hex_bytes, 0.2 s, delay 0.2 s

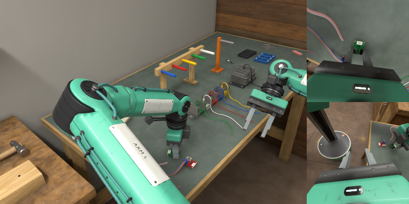R 282 563 681, -49 63 -60, -85 -21 47, 46. L 40 686 732, 0 100 -1, 26 1 97, 29. Camera 698, -4 54 84, 100 7 0

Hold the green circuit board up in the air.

83088285880080080095F7C375A6DA70C84AAEEFF3
